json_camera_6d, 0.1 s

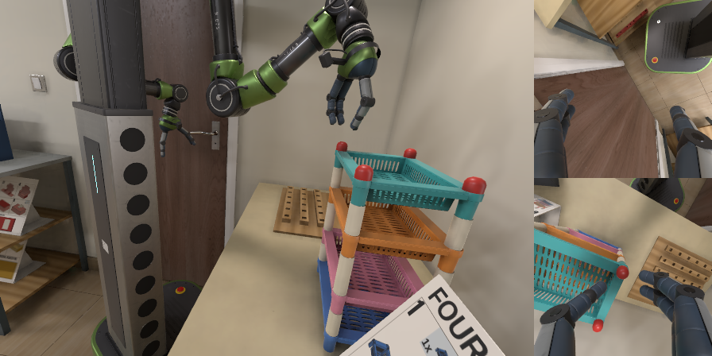R 175 -129 548, -9 93 35, -35 -36 86, 44, tips 0 -31 145, 12 30 146, -12 30 147. L -402 -137 1116, 13 86 49, -70 43 -56, 126, tips 0 75 145, 12 -74 147, -12 -74 147. Base. Camera 437, 8 -95 -31
{"right": {"position": [0.175, -0.129, 0.548], "rotation": [-0.932, 0.043, -0.359, -0.349, -0.363, 0.864], "gripper": 0.044, "thumb": [0.000, -0.031, 0.145], "index": [0.012, 0.030, 0.146], "middle": [-0.012, 0.030, 0.147]}, "left": {"position": [-0.402, -0.137, 1.116], "rotation": [0.699, 0.271, -0.662, -0.703, 0.433, -0.565], "gripper": 0.126, "thumb": [0.000, 0.075, 0.145], "index": [0.012, -0.074, 0.147], "middle": [-0.012, -0.074, 0.147]}, "base": [0.000, 0.000, 0.000]}

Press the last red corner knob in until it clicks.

{"right": {"position": [0.179, -0.119, 0.551], "rotation": [-0.917, 0.051, -0.396, -0.386, -0.370, 0.845], "gripper": 0.044, "thumb": [0.000, -0.031, 0.145], "index": [0.012, 0.029, 0.146], "middle": [-0.012, 0.030, 0.147]}, "left": {"position": [-0.402, -0.137, 1.116], "rotation": [0.699, 0.271, -0.662, -0.703, 0.433, -0.565], "gripper": 0.126, "thumb": [0.000, 0.075, 0.145], "index": [0.012, -0.074, 0.147], "middle": [-0.012, -0.074, 0.147]}, "base": [0.000, 0.000, 0.000]}
